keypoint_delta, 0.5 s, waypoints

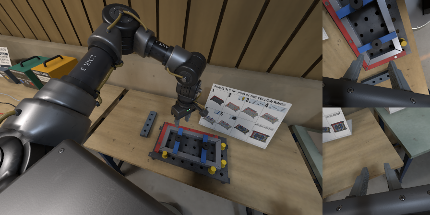R 591 543 -56, 39 61 68, 87 0 -50, 34. L 100 473 364, 0 100 0, -84 0 -55, 52. Base. Camera 727, 0 71 70, 100 0 0

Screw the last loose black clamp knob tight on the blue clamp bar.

R500500500 L500482500499499500500499500 B500500500
